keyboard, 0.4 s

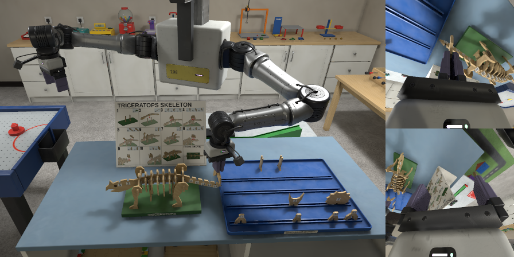R -514 393 935, 0 100 0, -73 0 69, 94. L 93 617 723, 0 100 0, -93 0 -37, 5. Base. Camera 813, 0 53 84, 100 0 0

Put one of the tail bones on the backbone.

L> a75 r6 w18 e15 x5
